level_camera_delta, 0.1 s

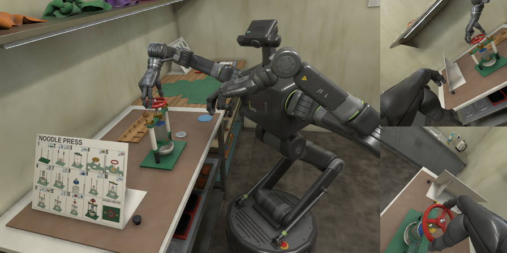R -200 438 1061, 0 100 -3, -43 -2 -90, 93, tips 18 -7 124, 23 101 126, 6 100 125, -10 43 56, -22 42 51. L 72 352 701, -29 96 7, 93 30 -24, 66, tips 15 -6 124, 24 -87 125, 7 -88 125, -10 -41 66, -21 -39 60. Base. Camera 736, -5 48 88, 99 10 0

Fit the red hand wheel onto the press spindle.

R501500500500485500485t501514502i499494501m501494500r500499500l500500500 L500500500500500500499t500500500i500500500m500500500r500500500l500500500 B500500500
